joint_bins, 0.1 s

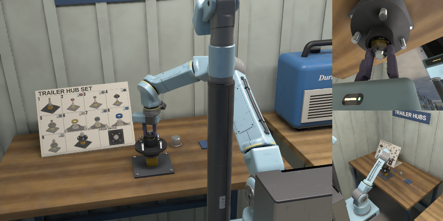R joints -1 46 45 84 -56 76 -127, 577 257 153, 0 -1 -100, -38 -92 0, 27. Torso joints 501. Base. Camera -688 386 791, 91 -13 -39, -16 -99 -4

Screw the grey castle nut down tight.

125 126 124 129 132 126 152 0 128 128 128 128
